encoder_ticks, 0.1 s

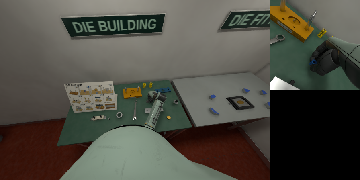R joints 32 12 94 21 -76 -34, 588 -221 25, -1 0 -100, 100 4 -1, 10, tips 19 39 149, 31 68 150, 8 68 149, -13 49 71. Torso joints 723. Base. Head -6 52. Camera 105 -8 846, 61 -6 -79, -10 -99 0
2417,2183,3120,2283,1187,1656,10,19,39,149,31,68,150,8,68,149,-13,49,71,723,0,0,2048,1982,2640

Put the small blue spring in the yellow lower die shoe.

2405,2178,3163,2274,1156,1679,0,21,49,146,30,62,148,7,64,148,-14,50,69,723,0,0,2048,1982,2640
